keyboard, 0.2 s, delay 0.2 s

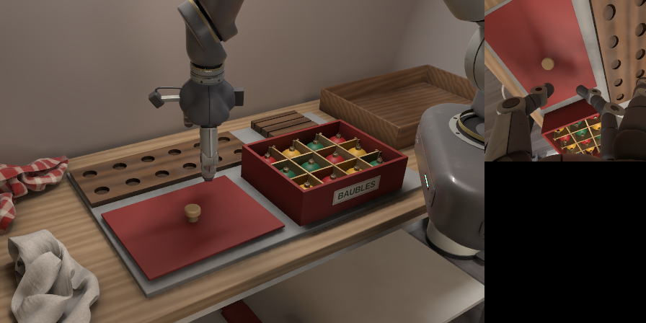R -52 491 871, -1 99 10, -12 -10 99, 42, tips 0 -34 176, 30 124 158, 0 31 178, -30 125 157. Base. Camera 628, 2 49 87, 100 -3 0

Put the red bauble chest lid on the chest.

> a8 f22 s8 x1
